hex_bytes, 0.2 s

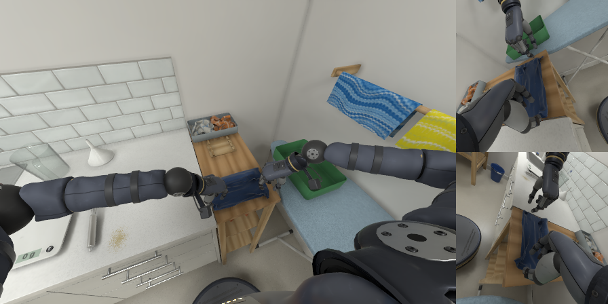R 159 542 333, 0 100 0, -100 0 9, 18, tips 15 24 124, 15 70 125, 6 44 74, -10 40 66, -21 39 59. L -41 543 281, -2 100 -1, -79 -3 -61, 18, tips 15 -24 124, 15 -70 125, 7 -44 75, -10 -41 66, -21 -39 59. Base. Head -20 46. Camera 1511, 0 72 70, 100 0 0

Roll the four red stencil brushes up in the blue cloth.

8168168407FE8026F2D028008008008008008008008008008008008008008008007EF7F28547B880585FD09800800800800800800800800800800800800800800800800800800800800
